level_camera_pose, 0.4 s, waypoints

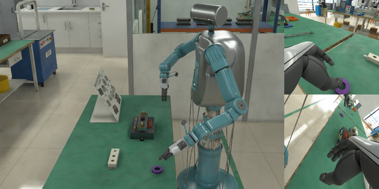R 150 879 2105, 0 100 -2, -19 -2 -98, 44, tips 15 17 125, 24 76 126, 7 77 126. L 96 878 1362, -58 72 38, 55 0 84, 24, tips 15 -20 124, 15 -74 126, 7 -43 74. Base. Camera 983, 0 38 93, 100 1 0
R538720776500600498481498402044t500500500i500500500m500500500 L524719590442572538555500584024t500500500i500500500m500500500 B500500500

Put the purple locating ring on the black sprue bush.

R538720776499600498481498402044 L524734591442572538555500584046t500515500i500485500
